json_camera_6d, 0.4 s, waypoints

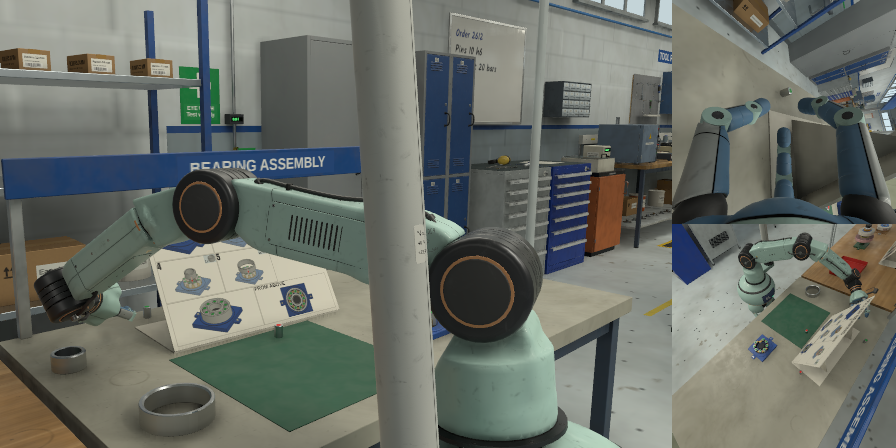R -454 162 1238, -4 19 98, 86 -50 13, 38, tips 0 -27 147, 24 13 147, -24 13 146. Base. Camera 1327, 1 -99 -17
{"arm": {"position": [-0.454, 0.162, 1.238], "rotation": [-0.517, -0.845, 0.141, 0.855, -0.501, 0.132], "gripper": 0.038, "thumb": [0.000, -0.027, 0.147], "index": [0.024, 0.013, 0.147], "middle": [-0.024, 0.013, 0.146]}, "base": [0.000, 0.000, 0.000]}

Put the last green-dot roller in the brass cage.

{"arm": {"position": [-0.435, 0.182, 1.342], "rotation": [-0.515, -0.848, 0.123, 0.855, -0.499, 0.143], "gripper": 0.038, "thumb": [0.000, -0.027, 0.147], "index": [0.023, 0.014, 0.147], "middle": [-0.023, 0.013, 0.147]}, "base": [0.000, 0.000, 0.000]}
